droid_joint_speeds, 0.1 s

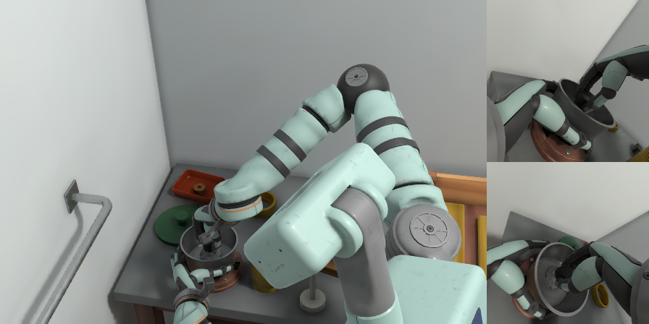R joints 120 77 -116 124 -146 76 -95, 533 -261 74, -1 0 -100, 92 -39 -1, 20, tips 12 23 104, 18 56 105, 3 56 105. L joints 62 7 -57 77 2 -20 135, 530 -246 49, -8 -98 -17, -100 8 0, 81, tips 12 12 102, 17 -100 98, 3 -97 101. Torso joints 145. Base. Camera -81 553 1072, 42 -66 -62, -86 -50 -5

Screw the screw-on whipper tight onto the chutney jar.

[-0.01, -0.69, 0.12, -0.59, 0.46, 1.35, 1.02, 0.93, 0.000, 0.019, -0.010, 0.000, 0.000, 0.000, 0.000, 0.000, 0.000, 0.00, 0.00, 0.00, 0.00, 0.00, 0.00, 0.00, 0.00, 0.000, 0.000, 0.000, 0.000, 0.000, 0.000, 0.000, 0.000, 0.000, 0.000, 0.000, 0.000, 0.00]
